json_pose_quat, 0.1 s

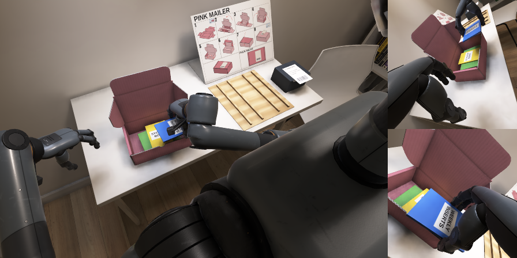R 454 57 914, 5 0 -100, 100 0 5, 76, tips 16 2 124, 28 94 125, 6 95 125, -17 94 121. L 477 364 936, 8 -12 -99, -47 87 -15, 65, tips 16 -6 123, 27 -88 125, 6 -88 124, -13 -40 66. Base. Camera 42 225 1501, 52 -28 -81, -48 -88 0
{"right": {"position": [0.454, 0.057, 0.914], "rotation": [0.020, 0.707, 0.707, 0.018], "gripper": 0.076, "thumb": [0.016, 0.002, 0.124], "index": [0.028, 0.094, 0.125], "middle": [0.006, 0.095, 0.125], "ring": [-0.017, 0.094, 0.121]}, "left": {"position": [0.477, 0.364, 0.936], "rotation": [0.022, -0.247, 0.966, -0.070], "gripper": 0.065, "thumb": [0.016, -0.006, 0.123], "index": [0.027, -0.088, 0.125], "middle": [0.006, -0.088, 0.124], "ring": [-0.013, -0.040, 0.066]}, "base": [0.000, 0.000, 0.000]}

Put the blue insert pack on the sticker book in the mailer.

{"right": {"position": [0.477, 0.081, 0.911], "rotation": [0.029, 0.739, 0.673, 0.031], "gripper": 0.061, "thumb": [0.018, 0.016, 0.124], "index": [0.027, 0.085, 0.126], "middle": [0.006, 0.091, 0.125], "ring": [-0.017, 0.093, 0.121]}, "left": {"position": [0.477, 0.364, 0.937], "rotation": [0.022, -0.247, 0.966, -0.071], "gripper": 0.066, "thumb": [0.017, -0.006, 0.123], "ring": [-0.013, -0.040, 0.067]}}
